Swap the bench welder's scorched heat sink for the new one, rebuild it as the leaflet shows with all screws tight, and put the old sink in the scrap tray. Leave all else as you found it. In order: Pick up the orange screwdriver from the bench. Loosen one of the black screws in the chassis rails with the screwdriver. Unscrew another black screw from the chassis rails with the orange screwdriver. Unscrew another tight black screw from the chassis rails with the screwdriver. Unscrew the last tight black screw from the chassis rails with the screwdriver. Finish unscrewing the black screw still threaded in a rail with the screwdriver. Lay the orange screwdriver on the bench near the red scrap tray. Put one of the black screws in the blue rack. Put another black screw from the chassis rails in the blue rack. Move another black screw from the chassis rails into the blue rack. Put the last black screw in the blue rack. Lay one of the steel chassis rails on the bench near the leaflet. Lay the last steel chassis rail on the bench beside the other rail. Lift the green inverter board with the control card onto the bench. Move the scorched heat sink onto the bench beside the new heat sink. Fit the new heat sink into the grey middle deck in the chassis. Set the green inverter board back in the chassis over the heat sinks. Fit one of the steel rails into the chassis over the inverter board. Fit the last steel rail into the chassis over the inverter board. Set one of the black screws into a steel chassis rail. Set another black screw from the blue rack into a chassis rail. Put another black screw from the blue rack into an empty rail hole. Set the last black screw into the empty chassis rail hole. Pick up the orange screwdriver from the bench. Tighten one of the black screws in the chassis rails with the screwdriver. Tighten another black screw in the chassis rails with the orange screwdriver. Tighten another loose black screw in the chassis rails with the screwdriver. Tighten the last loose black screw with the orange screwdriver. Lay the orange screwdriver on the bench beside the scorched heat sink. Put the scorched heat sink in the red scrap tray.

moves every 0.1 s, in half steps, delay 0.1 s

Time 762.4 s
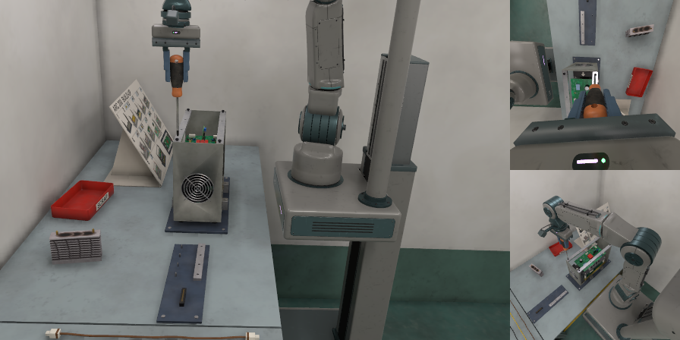C522 R455558536501600498405500468031e541496556

R500500503499408502500
R499500502500408500500
R500500500500416500500e497500508
R500500500500448500500
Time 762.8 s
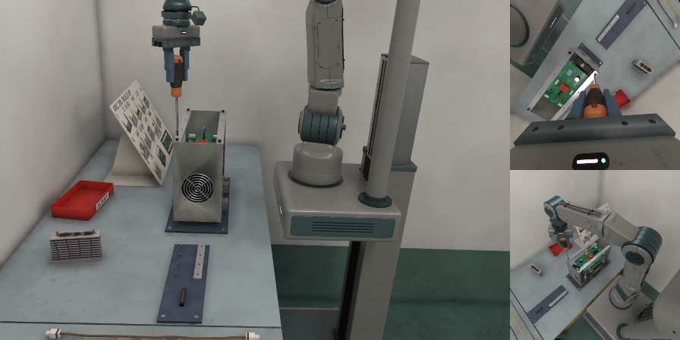C522 R455559536502600499450500413031e540496557

R500498503500480500500
hold
hold
hold
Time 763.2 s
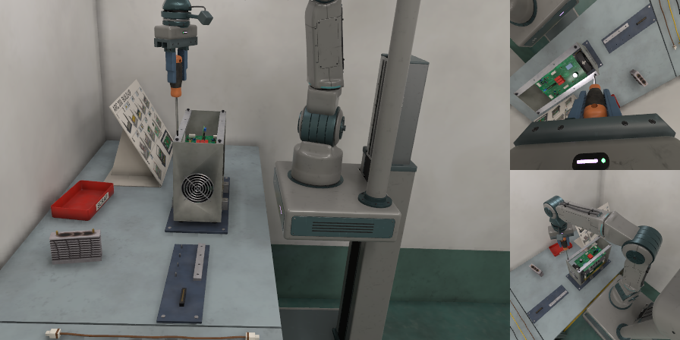C522 R455558536502600499454500411031e540496557

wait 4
R498504499
R497508498
R498508499
R501506498
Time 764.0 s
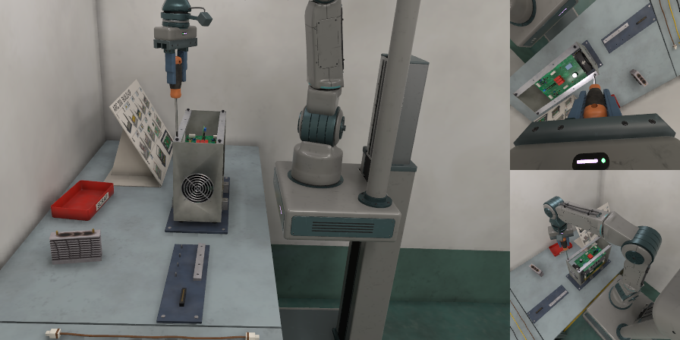C522 R454560536502600499454500411031e540496556

R501506498
R500506497500502500500
R498506499500516500500
R498504499499530502500
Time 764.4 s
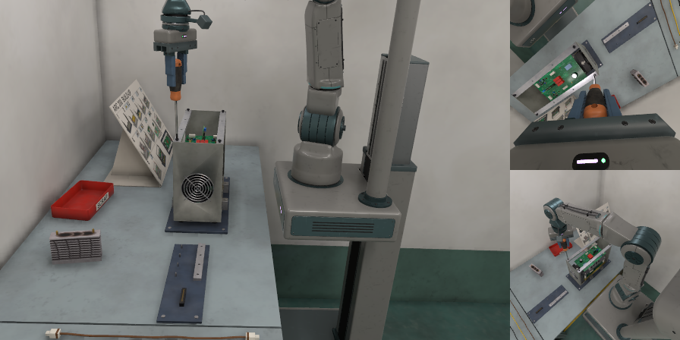C522 R455561536502600499452500412031e540496556

R498504499499536502500
R498504499500540500500
R498504499500560500500
R500504500499582502500
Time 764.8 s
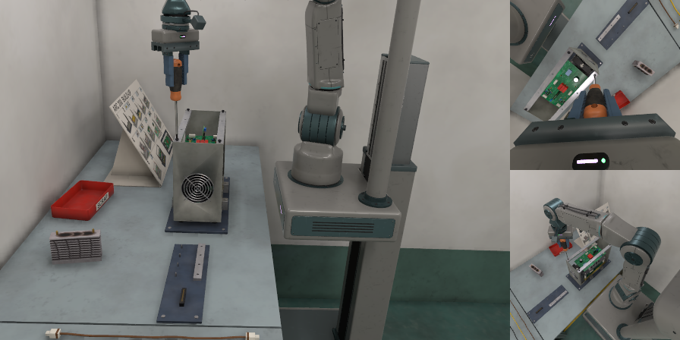C522 R454561536502600499428501430031e540496555

R500504500499592502500e504500505
R499504502500594500500
R499504502500594500500
R499504502500594500500e501500496
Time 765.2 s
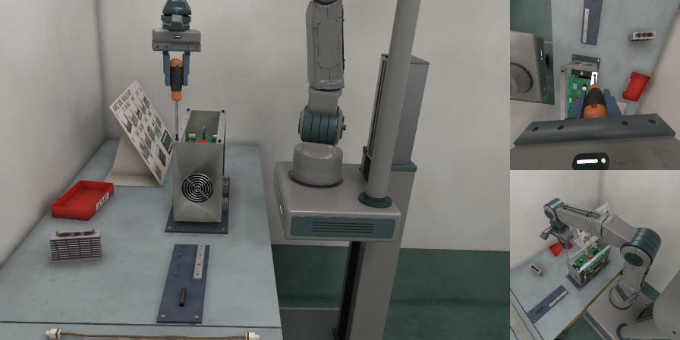C522 R455561536500600498400500491031e541497554

R499504502500594500500
R499504502500594500500
R500504500500594500500e501502488
R499504502500594500500
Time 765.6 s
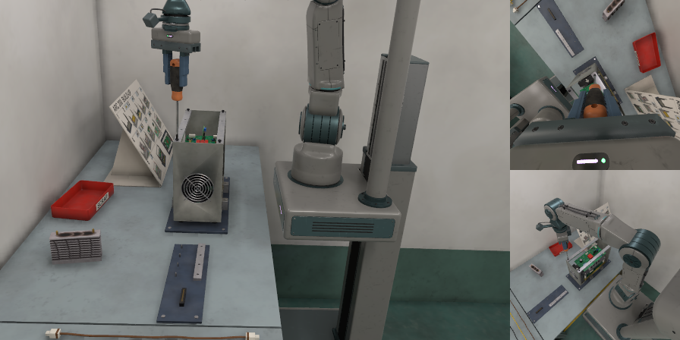C522 R455561536498600498418500557031e541497553

R499504502500594500500e502502484
R499504502501594498500
R499506502500594500500
R502506501502594501500e506506468
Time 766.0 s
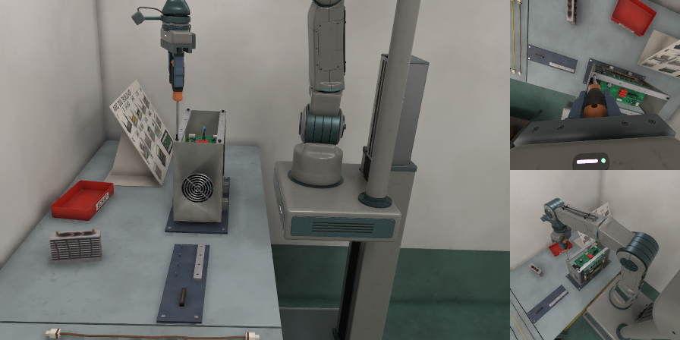C522 R455561536498600499474501597031e542498547

R502506501502594501500
R500504503500594500500
R502504501501594498500
R501504498503594500500
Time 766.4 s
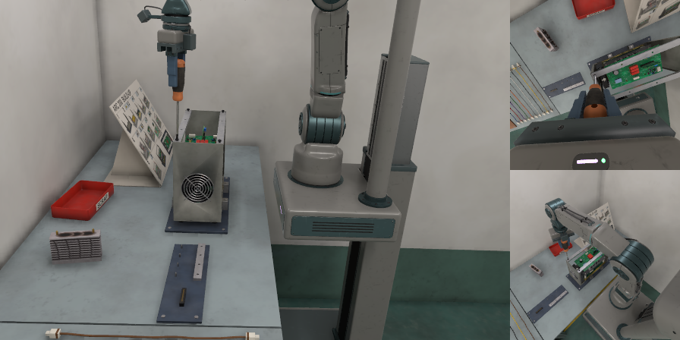C522 R455561536498600500543501590031e543500537

R503502500503594500500
R502502501501594498500
R502502501500594500500
R502502501501592498500
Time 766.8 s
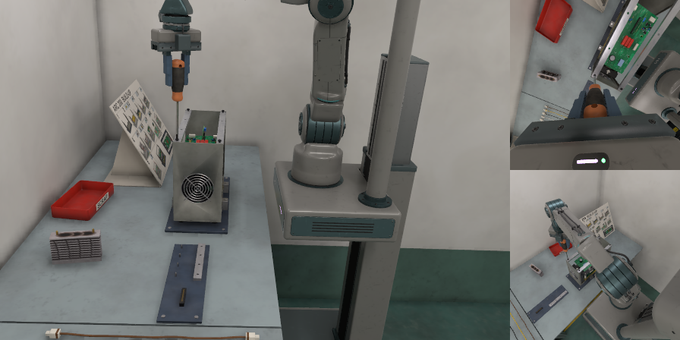C522 R455561536499600501591500541031e542507522

R502502501503592500500
R503502500503594500500
R503502500503594500500
R502502501501586498500
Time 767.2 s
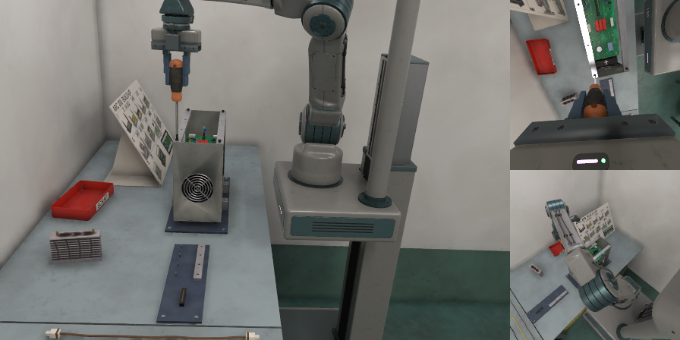C522 R455561536500600501596500473031e538515510

R502502501501554498500
hold
hold
hold
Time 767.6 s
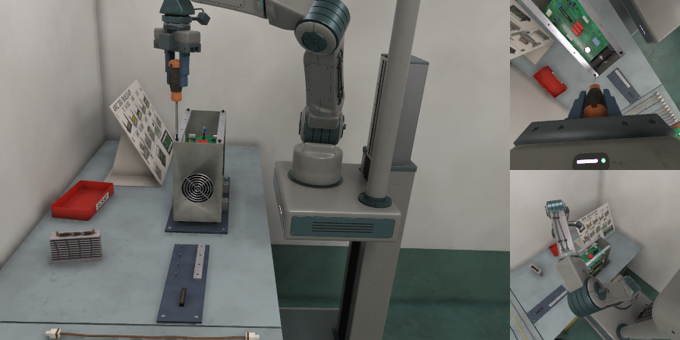C522 R455561536501600501582500443031e537519506

R499498502
R499494502
R500488503
R500486503500494500500
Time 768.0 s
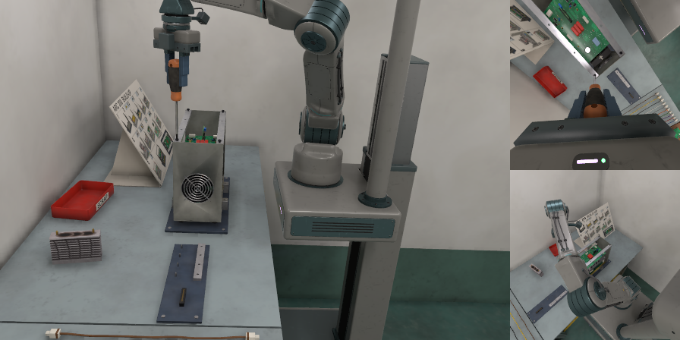C522 R455560536501600502582500443031e536518506

R499492502500462500500
R499498502500428500500
R499498502500412500500
R500498500500408500500e519462551
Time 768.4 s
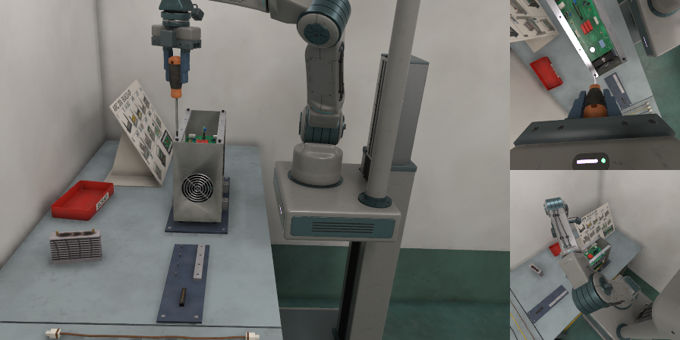C522 R455559536501600502597500476031e539512514

R498498499500408500500
R498500499500410500500
R500498500500410500500
R500500500498410499500
